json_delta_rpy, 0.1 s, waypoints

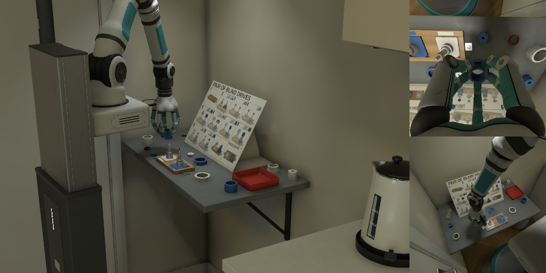R 416 230 106, 1 0 -100, 86 51 1, 36, tips 0 -25 146, 24 -8 146, 16 21 146, -16 21 146, -24 -8 146. Base. Camera -678 -1673 792, 53 79 -31, 83 -56 -1

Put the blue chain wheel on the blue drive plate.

{"arm": {"position": {"x": -28.1, "y": -112.5, "z": 34.0}, "rotation": {"roll": -0.4, "pitch": 0.2, "yaw": 0.5}, "grip": 0.13, "thumb": {"thumb_x": 0.0, "thumb_y": 10.0, "thumb_z": -4.6}, "index": {"index_x": -13.9, "index_y": 4.7, "index_z": -6.6}, "middle": {"middle_x": -9.5, "middle_y": -13.0, "middle_z": -7.4}, "ring": {"ring_x": 8.5, "ring_y": -11.7, "ring_z": -6.5}, "little": {"little_x": 15.1, "little_y": 5.0, "little_z": -7.3}}, "base": {"forward": 0.0, "left": -0.2, "turn_left": 0.0}}
